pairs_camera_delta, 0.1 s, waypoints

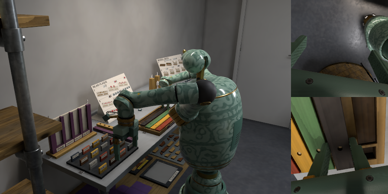R 158 83 2040, 5 95 31, -85 -12 51, 34. L -77 214 1040, -1 94 34, 53 -29 80, 110. Base. Camera 839, 0 -94 -35

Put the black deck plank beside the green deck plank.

R: position x=+0 y=+0 z=+0 rotation rx=+0.4 ry=-0.4 rz=+0.3 grip=-10 | L: position x=+1 y=+1 z=+0 rotation rx=+0.2 ry=+0.0 rz=-0.3 | base forward=+0 left=+0 turn_left=+0.0
